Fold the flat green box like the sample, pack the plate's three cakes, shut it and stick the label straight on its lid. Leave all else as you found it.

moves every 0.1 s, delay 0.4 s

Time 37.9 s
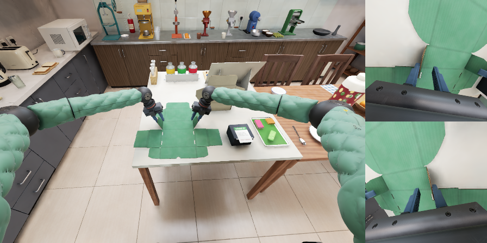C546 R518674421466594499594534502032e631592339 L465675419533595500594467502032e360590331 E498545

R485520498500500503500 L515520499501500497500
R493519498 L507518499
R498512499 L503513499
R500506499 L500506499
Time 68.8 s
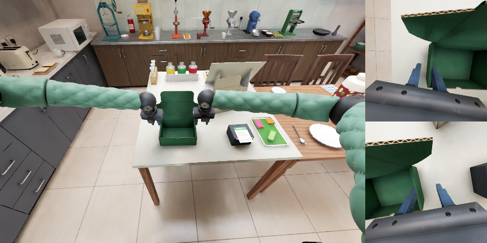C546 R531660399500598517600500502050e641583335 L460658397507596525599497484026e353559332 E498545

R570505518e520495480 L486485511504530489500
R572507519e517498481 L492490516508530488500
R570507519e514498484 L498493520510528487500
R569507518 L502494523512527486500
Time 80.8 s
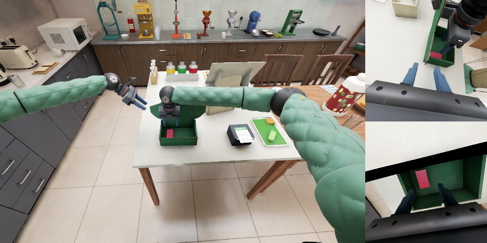C546 R485662399501600500600499502060e603588355 L447642416568573499503496400040e338574314 E498545

R572497498500496500500e549493470
R572497501500492500500e544493470
R572498504499488500500e540493470
R573500509500483500500e536491471
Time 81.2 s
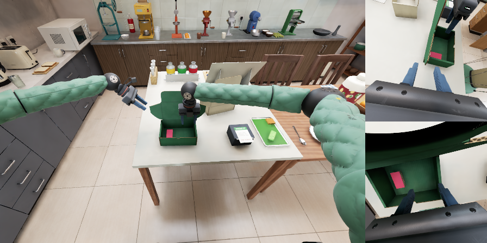C546 R513658398500600500600500507060e626583345 L446642416568574499503496400040e337574314 E498545

R573501513500478499500e530491474
R571502517500474499500e525492477
R569503519500471500500e520494480
R569503520500470500500e517495482
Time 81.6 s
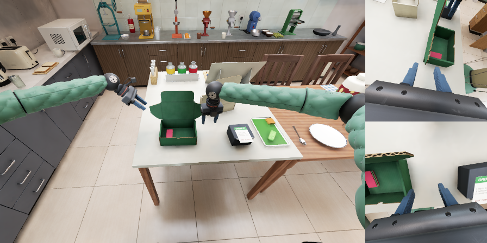C546 R542657398500600500598500518060e648579331 L446642416568573499503496400040e337574315 E498545

R569503519500469500500e514497484
R570503520500469499500e510498488
R569503519500469499500e507499491
R569503520501469499500e505501493
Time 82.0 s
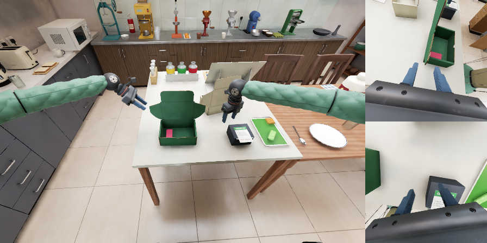C546 R571658405500600500586500551060e660574318 L446642416568574499503496400040e336574315 E498545

R569504520501469500500e503501496
R569506520500470500500e500503499
R567508519500472499500e496504505
R560513517501476499500
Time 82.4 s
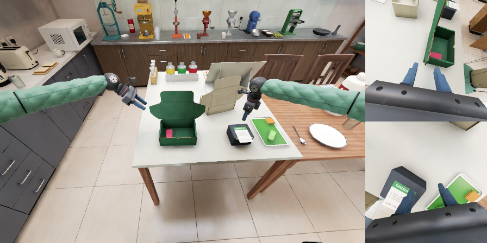C546 R600661413500600500556500583060e667572310 L446642416568574499503496400040e336575315 E498545

R552518515501482499500
R541521512500487500500
R533519510500491500500
R523514506501494499500
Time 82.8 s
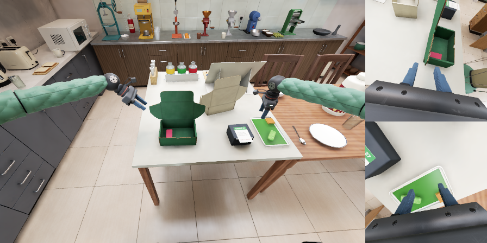C546 R629664422500600499517501599060e670572306 L446642416568574499503496400040e336575315 E498545

R513507503501496499500
R505502501
R502500500
hold
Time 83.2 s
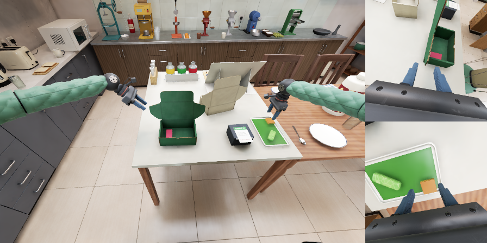C546 R648673427499600499496501600060e668576308 L446642416568574499503496400040e336575315 E498545

hold
hold
hold
hold
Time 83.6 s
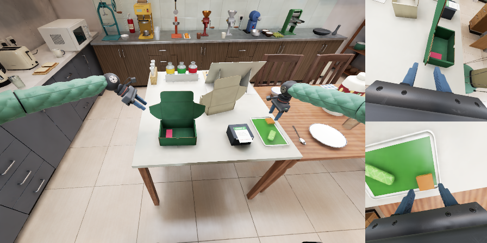C546 R652675428500600500492500600060e667577308 L446642416568574499503496400040e336574315 E498545

R498497499
hold
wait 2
R498509498
R496519497500499500500e488511512
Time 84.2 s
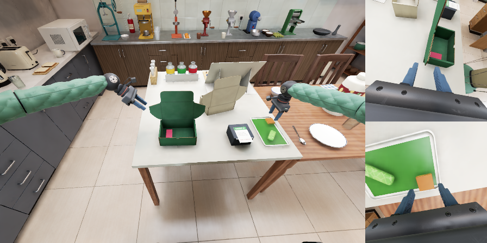C546 R652675429500600500492500600060e667578308 L446642416568574499503496400040e336575315 E498545

R497523497e487512513
R499517499
R499510497
R499503496
R500501496
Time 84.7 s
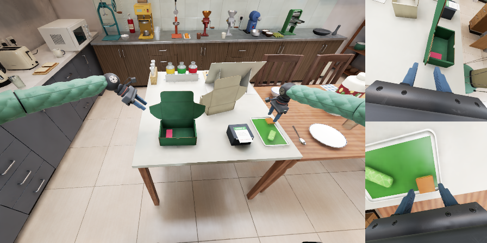C546 R651680428500600500492500600060e666579309 L446642416568574499503496400040e336575315 E498545

R499502498
R498502499
hold
R499498499
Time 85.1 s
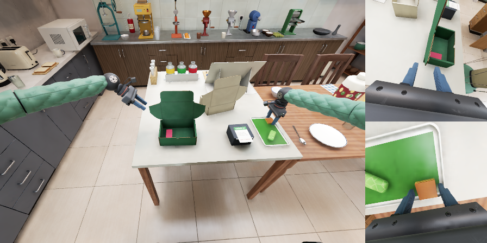C546 R651685427500600500492500600060e665581310 L446642416568574499503496400040e336574314 E498545

R500497499500500500497
R500497499500500500496
hold
R499498499500500500497
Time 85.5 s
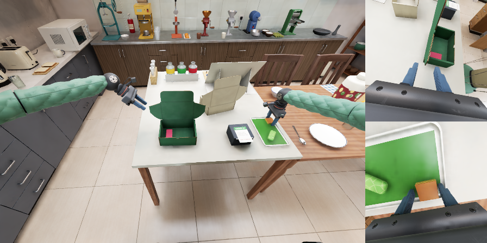C546 R651686427500600500492500600060e665582310 L446642416568574499503496400040e336574315 E498545

hold
R499498499501500500497
hold
R499497498500500500497
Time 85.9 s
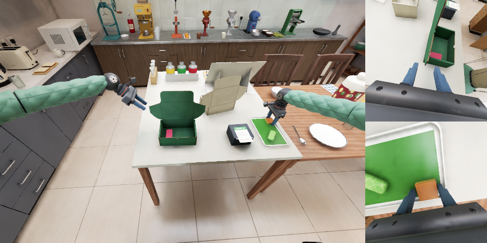C546 R651686427500600500492500600056e665581310 L446642416568574499503496400040e336574315 E498545

hold
R499498499500500500497
hold
hold
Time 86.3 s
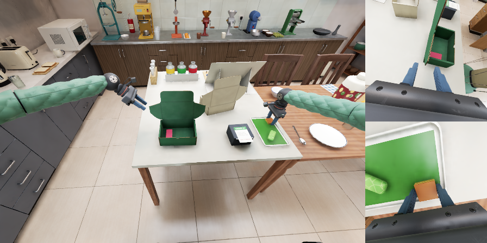C546 R652686427500600500492500600050e665582310 L446642416568574499503496400040e336574315 E498545

R499498499500500499497
hold
hold
hold
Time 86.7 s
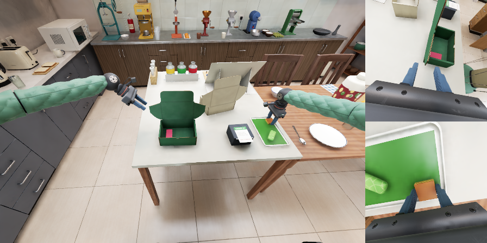C546 R651686427500600500492500600046e665582310 L446642416568574499503496400040e336574315 E498545

R499498499500500500497
hold
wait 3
R499488499
R497476498500501500500
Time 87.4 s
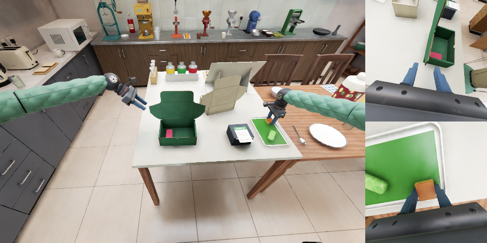C546 R651686427500600500492500600043e665582310 L446642416568574499503496400040e336574315 E498545

R488464495500503500500
R475460491500505500500e502486501
R456460486500509500500e502487500
R441467482500513500500e499490504
R432475479500519500500e496495507
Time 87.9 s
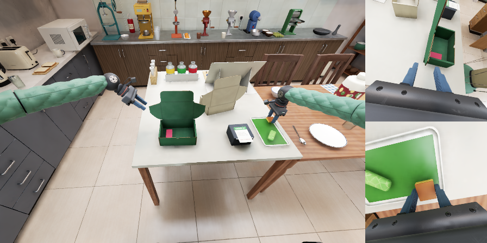C546 R650681427500600500493500600042e666580309 L446642416568574499503496400040e336574314 E498545

R431481479500523500500e492498512
R428486478500528501500e489502515
R429490478500531501500e487505517
R428492478499533501500e482507523
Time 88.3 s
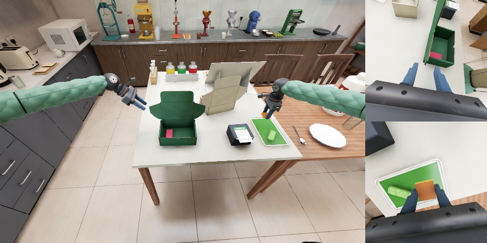C546 R631666422500600500508500600042e670573306 L446642416568574499503496400040e336574315 E498545

R430492478499533500500e480507525
R428492478500533500500e478509526
R430493478500533500500e476510527
R429493478500533501500e472510530
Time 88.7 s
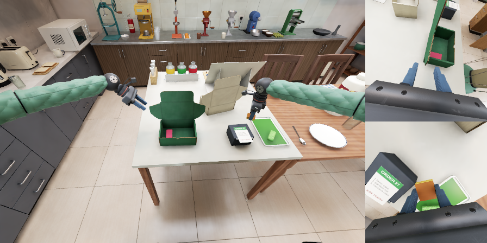C546 R602662413500600501547499588042e669572308 L446642416568574499503496400040e336574315 E498545

R430493479500532501500e469512531
R429493480500530501500e465512533
R430495481500527500500e460514535
R428496483500522500500e456515536
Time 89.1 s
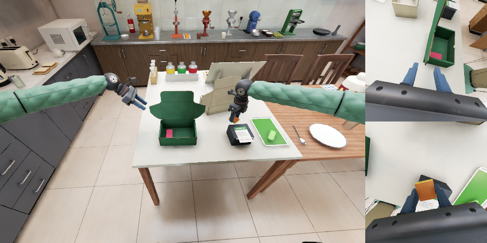C546 R573659405501600500582499557042e662574316 L446642416568574499503496400040e336574315 E498545

R431499486500516501500e454513535
R431500489500510501500
R432501490500506500500
R431502491500504500500e445515531
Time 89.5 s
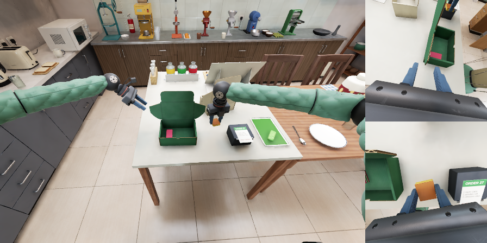C546 R544657397501600500598499519042e650578328 L446642416568574499503496400040e337575315 E498545

R433504491500504501500e443513529
R446509494
R463513496
R481510497
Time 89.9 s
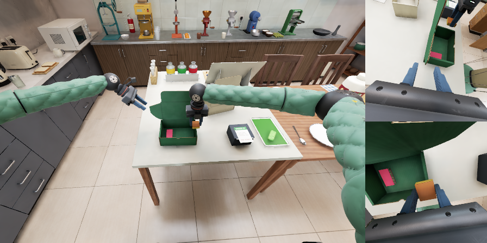C546 R515658393501600500600499505042e632583341 L446642416568574499503496400040e337574314 E498545

hold
hold
hold
hold
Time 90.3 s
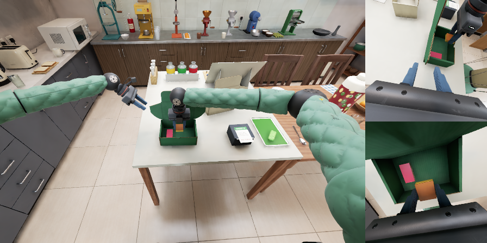C546 R495662391500600500600500503042e615587350 L447642416568573499503496400040e338574314 E498545

hold
R501499500
R502499500
hold
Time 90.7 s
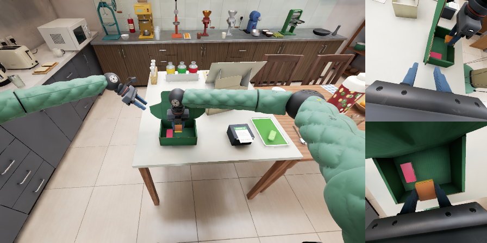C546 R494663391500600500600500503042e613588351 L446642416568574499503496400040e337574315 E498545

R502499499
hold
hold
R501516499
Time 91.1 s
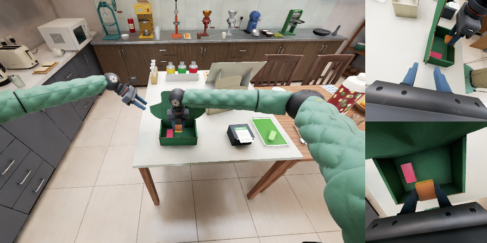C546 R494663391500600500600500503042e613588350 L446642416568573499503496400040e337574314 E498545

R501533499
R501543498e488522498
R501540499e488520498
R501532499e488517499
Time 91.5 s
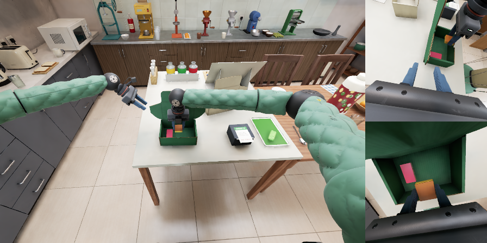C546 R494663391500600500600500503042e613588350 L446642416568573499503496400040e337574315 E498545

R501521499
R501511499
R501508498500501500512
R501504499
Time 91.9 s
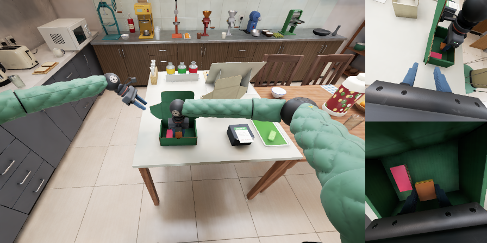C546 R494681391500600500600500503042e611596349 L446642416568573499503496400040e337574314 E498545

hold
hold
R500499499
hold
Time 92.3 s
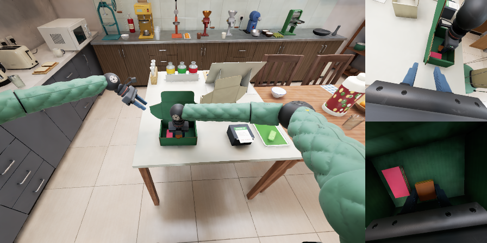C546 R494686391500600500600500502050e610599348 L446642416568573499503496400040e337574315 E498545

hold
hold
hold
R501484499
R501469499
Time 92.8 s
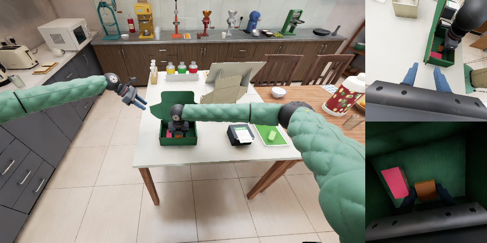C546 R494687391500600500600500502054e609600348 L446642416568573499503496400040e337574315 E498545

R501453499e502480506
R504445499500499500497e505475506
R518446502500498500500e515475501
R537458504500497500500e528478493
R557474507500495500497e541482484
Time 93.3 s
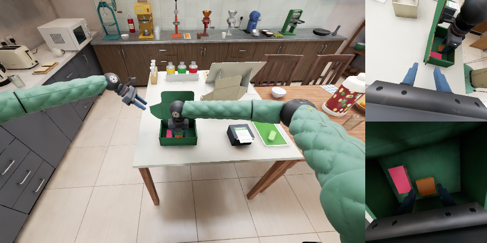C546 R494679391500600500600500502054e611597349 L447642416568573499503496400040e337574314 E498545

R571486509500493500500e548486477
R577495508499488500500e549490472
R576497507499482500500e547490470
R574498505500475500500e542490470
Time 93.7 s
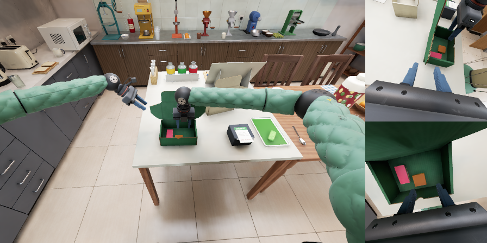C546 R504659392500600501600500505048e620586348 L447642416568573499503496400040e338574315 E498545

R568500503500470499500e537492471
R560501501500467499500e531491474
R555502500500466500500
R549502499500466500500
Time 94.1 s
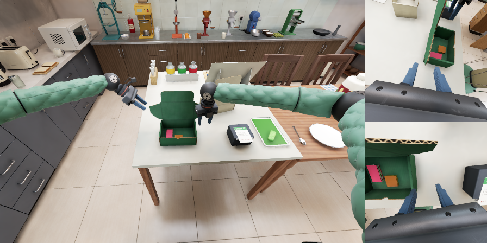C546 R535657396500600500597500526048e641580336 L446642416568574499503496400040e337574315 E498545

R548502499500466499500
R548503499500466499500
R547502499500467500500e516493482
R547502499500467500500
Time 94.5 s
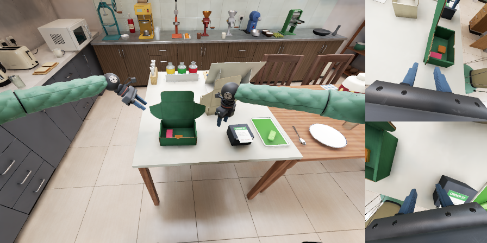C546 R559658397500600500574500567048e657575323 L446642416568574499503496400040e337575315 E498545

R546501499500466500500
R547502499500466500500
R549502499500466500500
R548502498500466500500e510495485
